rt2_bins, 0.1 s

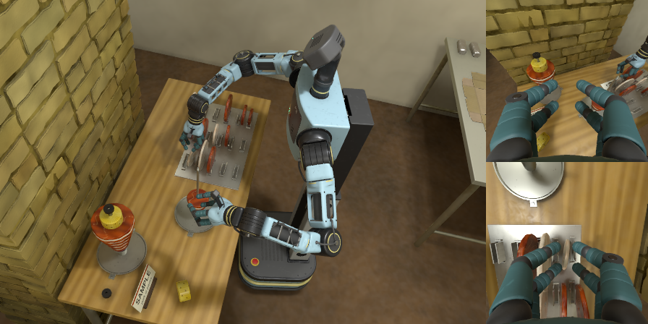R 508 -84 171, 12 19 -98, 98 -20 8, 16, tips 19 -16 131, 19 16 131, -19 16 131, -19 -16 131. L 451 387 441, 72 -49 -48, -56 -83 0, 26, tips 19 21 131, 19 -21 131, -19 -21 131, -19 21 131. Base. Camera 421 1056 1531, -8 -61 -78, -99 0 10

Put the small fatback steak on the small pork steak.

0 128 123 123 126 141 123 219 128 128 128 128 128 128 128 128 128 128 128 128 128 128 128 128 128 128 196 128 128 128 128 128 128 128 128 128 128 128 128 128 128 128
